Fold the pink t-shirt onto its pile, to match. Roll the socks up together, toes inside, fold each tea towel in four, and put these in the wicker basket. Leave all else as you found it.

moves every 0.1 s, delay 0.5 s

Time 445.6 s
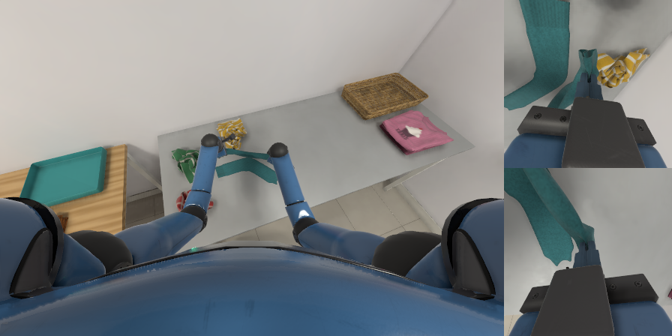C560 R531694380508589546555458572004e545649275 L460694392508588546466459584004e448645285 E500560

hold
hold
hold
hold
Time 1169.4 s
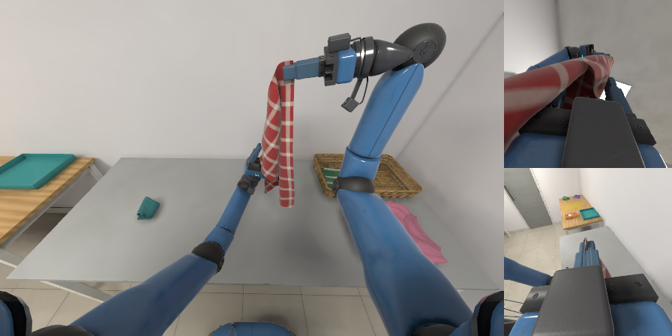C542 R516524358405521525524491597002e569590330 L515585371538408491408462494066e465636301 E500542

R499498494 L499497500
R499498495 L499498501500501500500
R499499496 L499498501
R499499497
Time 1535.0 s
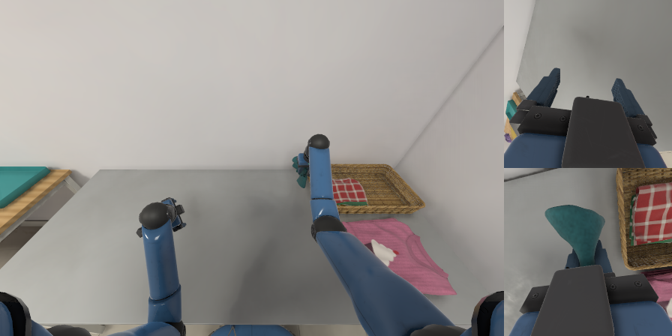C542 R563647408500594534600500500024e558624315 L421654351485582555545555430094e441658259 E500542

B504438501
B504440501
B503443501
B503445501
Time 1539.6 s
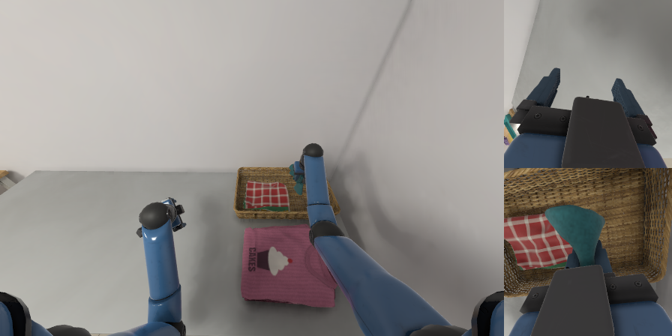C542 R560660406500595530600500499024e556627312 L421654351485582555545555430094e442658259 E500542

R502513499498501500500
R502513499
R503513500
R505513500
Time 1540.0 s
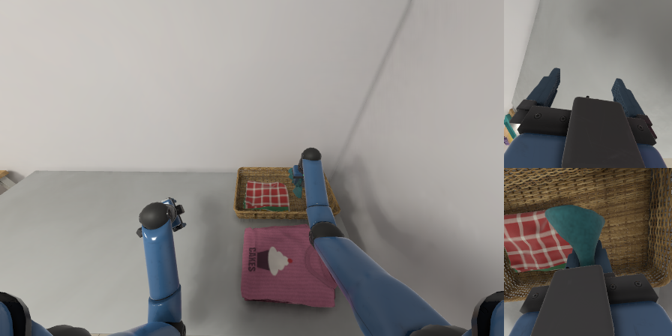C542 R560667406500596528600500499024e556628312 L421654351485582555545555430094e442658259 E500542

R507511500
R508511499
R509510499
R510509499
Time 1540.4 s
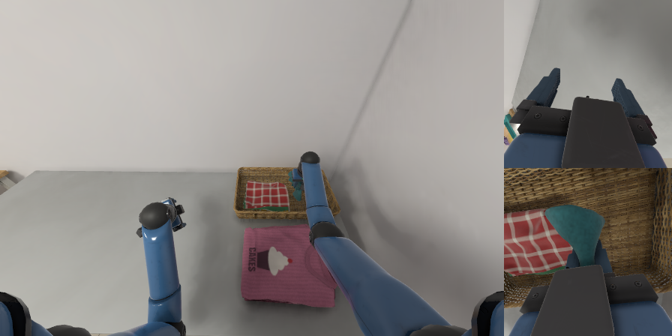C542 R561672406500596526600500498024e556628312 L421654351485582555545555430094e442658259 E500542

R511508500
R511508500
R510508500
R511507500
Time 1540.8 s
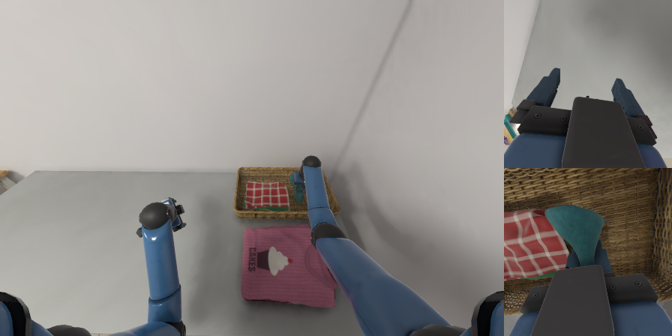C542 R565678406500596526600500498024e558628311 L421654351485582555545555430094e441658259 E500542

R511508500
R511508500
R511509499
R511508499
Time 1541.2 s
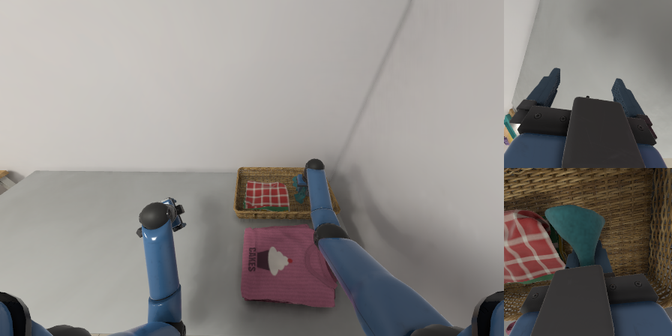C542 R569681406500596526600500498024e560628311 L421654351485582555545555430094e441658259 E500542

R511508500
R511508500
R510509500
R510509499
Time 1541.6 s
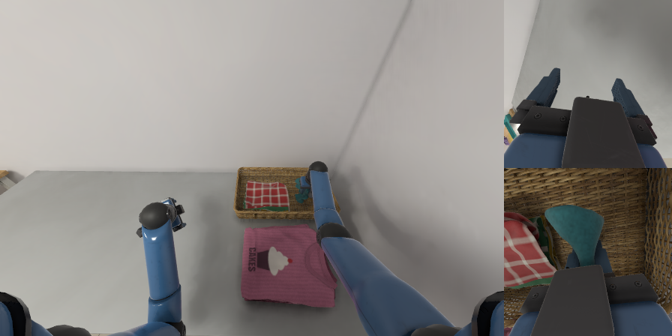C542 R575686406500596526600500498024e562628311 L421654351485582555545555430094e441658259 E500542

R511508500
R511508500
R509507499
R507507499
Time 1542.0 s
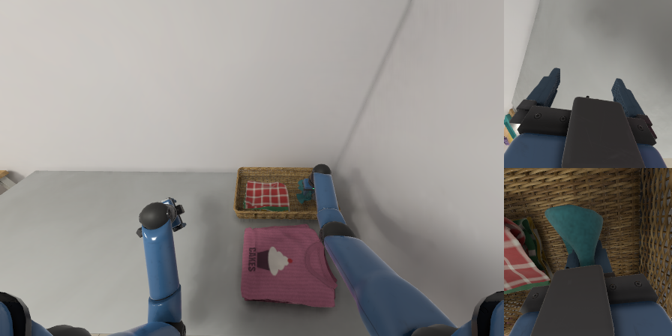C542 R579689406500596526600500498024e565626312 L421654351485582555545555430094e441658259 E500542

R505505500
R503503500
hold
R500501500
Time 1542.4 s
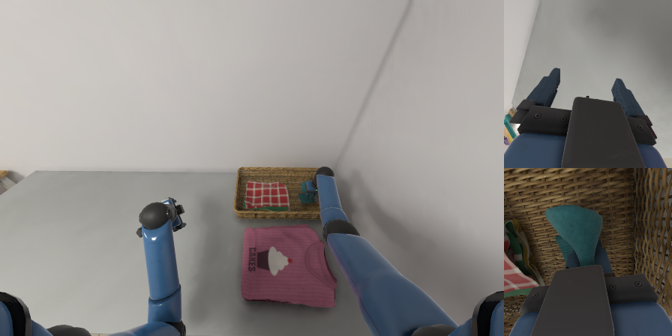C542 R584693406500596526600500498024e567625313 L421654351485582555545555430094e441658259 E500542

hold
hold
R497500500499499500534
R494499500
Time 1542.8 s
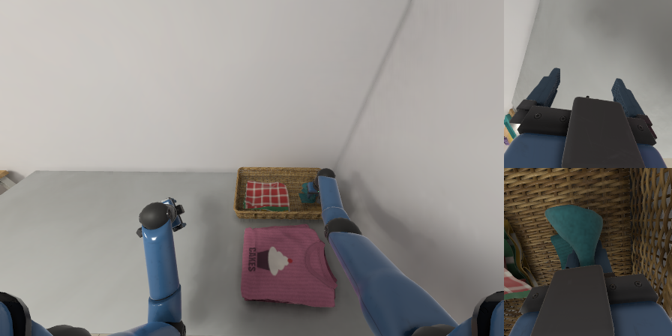C542 R585695406500596526600500498024e568624313 L421654351485582555545555430094e442658259 E500542

R492499500
R491500499
R491500500500500499500
R492500500
hold
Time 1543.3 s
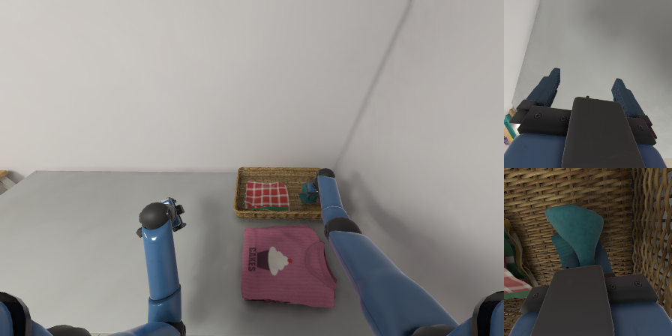C542 R584695406500597526600500499024e567623314 L421654351485582555545555430094e441658259 E500542

hold
hold
hold
hold
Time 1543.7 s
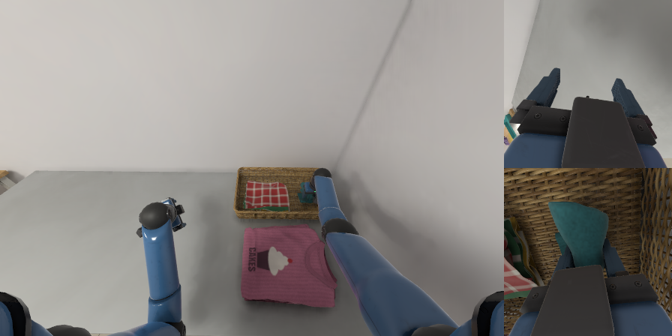C542 R580695406501597526600499499058e565625313 L421654351485582555545555430094e442658259 E500542

hold
R496499500500500501536
R493499500
R492500500
R493500500500501500500
R493499500
R494499500
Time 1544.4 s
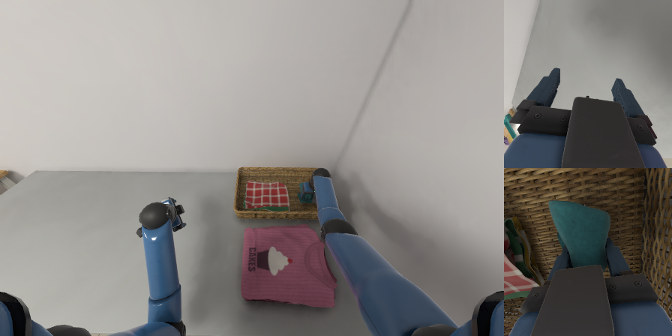C542 R580695406501597526600500499058e565625313 L421654351485582555545555430094e442658259 E500542

R495496499
R496493499
R496491500
R496489500
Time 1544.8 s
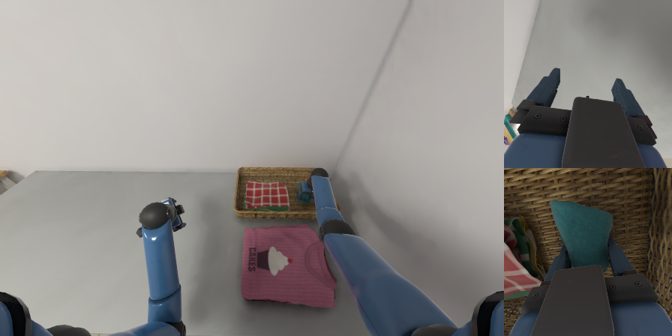C542 R576694406500597526600500498086e563625313 L421654351485582555545555430094e442658259 E500542

R495489500
R493489500
R493488500
R493488500
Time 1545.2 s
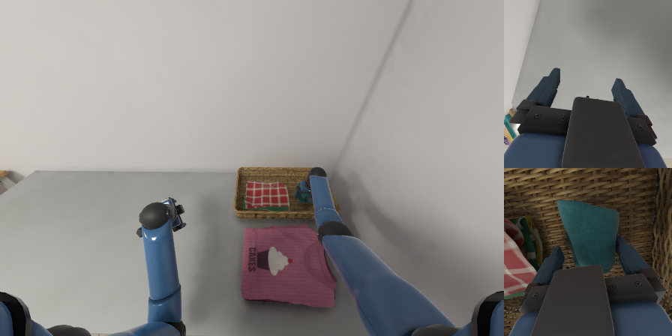C542 R574693406500597526600500498094e562627312 L421654351485582555545555430094e441658259 E500542

R493488500
R494487500
R496485500
R498482500
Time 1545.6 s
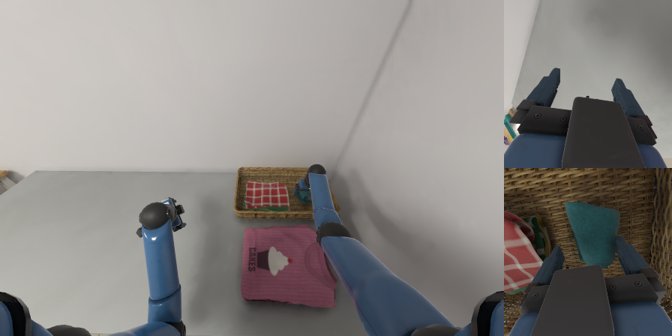C542 R572688406500597526600500498094e561627311 L421654351485582555545555430094e441658259 E500542

R499481500
R500481500
R501482500
R502485500
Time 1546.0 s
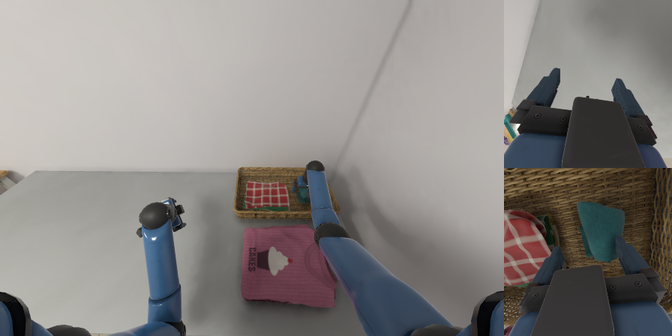C542 R569682406500597526600500498094e560628311 L421654351485582555545555430094e442658259 E500542

R501491500
hold
hold
hold
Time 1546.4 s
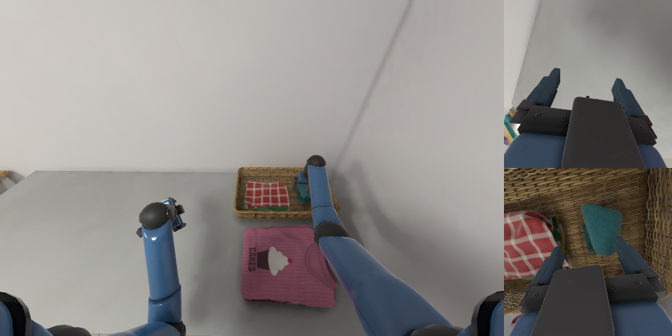C542 R569674406500597526600500498094e560627312 L421654351485582555545555430094e442658259 E500542

R500495499501500500500
R499490497502500500500
R498484495502499500500
R497479493503499500500
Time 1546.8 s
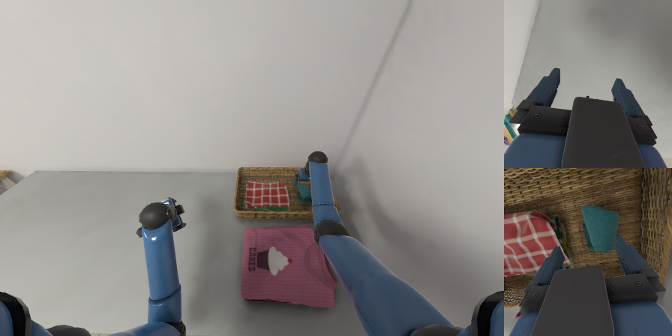C542 R569671406500597526600500498094e560626312 L421654351485582555545555430094e441658259 E500542

R496474488505500500500
R495473484506500500500
R494476478506500500500
R493481473505500500500
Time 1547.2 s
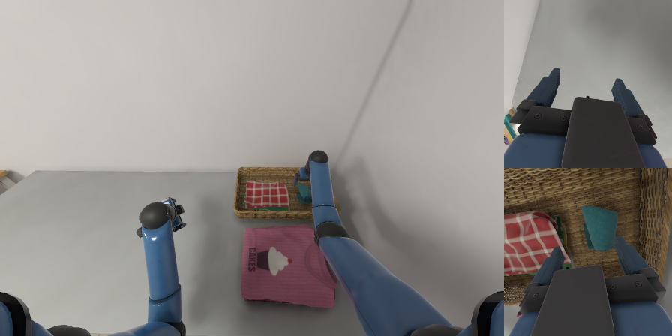C542 R569665405500596528600500499094e560628311 L421654351485582555545555430094e441658259 E500542

R493485470505500500500
R493488469505500500500
R494492468505500500500
R494494467505500500500
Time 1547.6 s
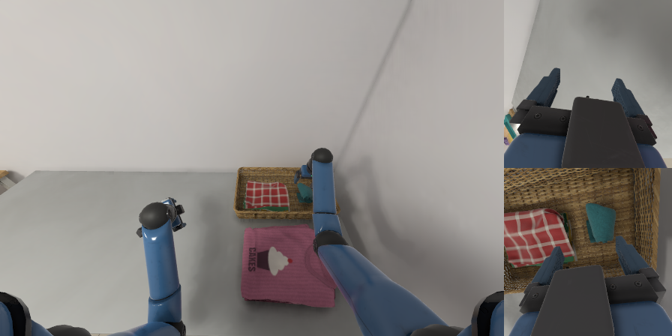C542 R567655398500593536600500499094e559635305 L421654351485582555545555430094e442658259 E500542

R494495466504500500500
R495496467504500500500
R495497467505500500500
R495497466505500500500
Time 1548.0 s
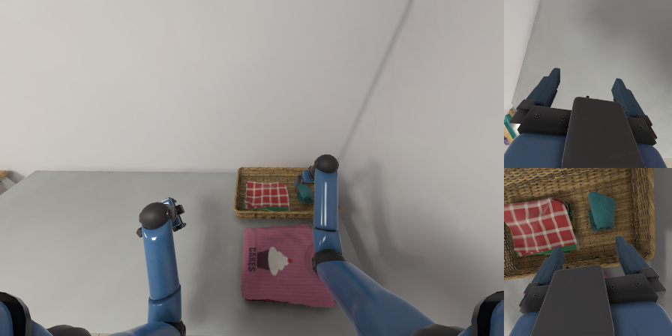C542 R564650385500590544600500499094e557643294 L421654351485582555545555430094e442658259 E500542

R496497466505500500500
R496498467505500500500
R497499471504500500500
R497499476503500500500
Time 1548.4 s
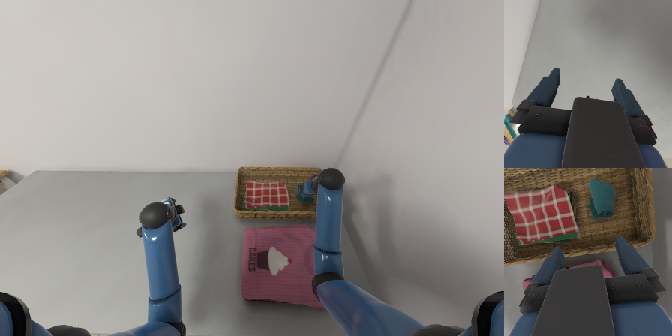C542 R561648370500586551600500499094e556651281 L421654351485582555545555430094e442658259 E500542

R498499482502500500500
R499500488501500500500
R500500494
hold
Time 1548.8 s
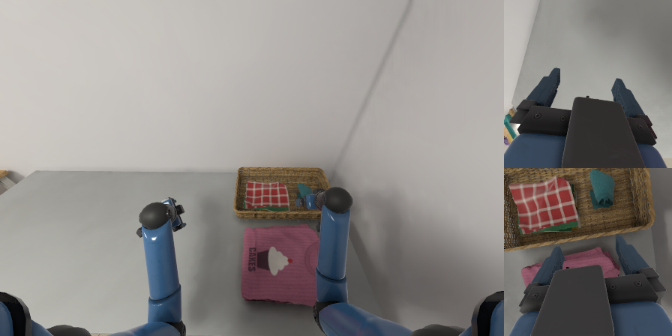C542 R559647355500582558600500499094e554656267 L421654351485582555545555430094e442658259 E500542

hold
hold
hold
hold
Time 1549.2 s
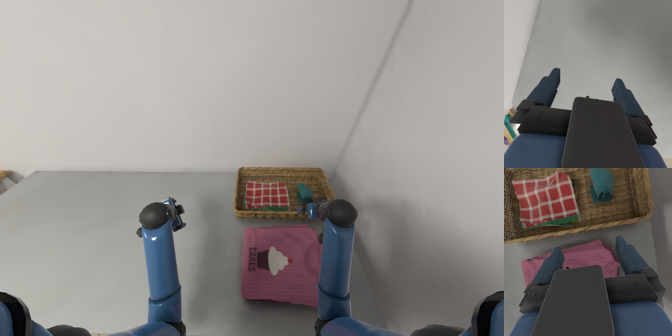C542 R559646350501581559600500499094e554657261 L421654351485582555545555430094e442658259 E500542

hold
hold
hold
hold
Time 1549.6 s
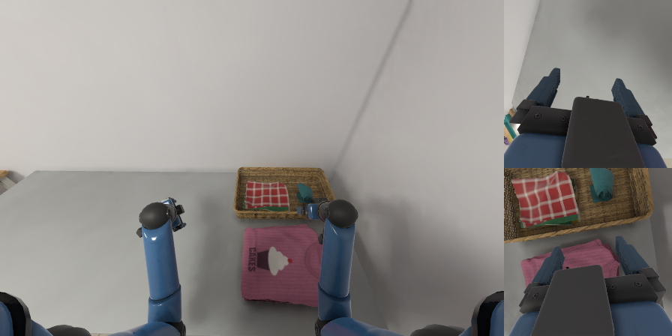C542 R559647350500581559600500499094e554657261 L421654351485582555545555430094e442658259 E500542

hold
hold
hold
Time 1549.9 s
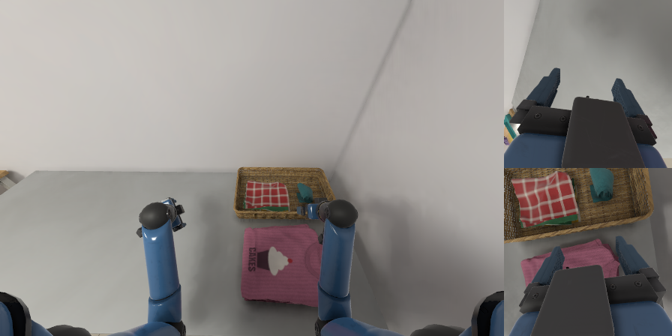C542 R559647350500581559600500499094e554657261 L421654351485582555545555430094e442658259 E500542

hold
hold
hold
hold
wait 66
done
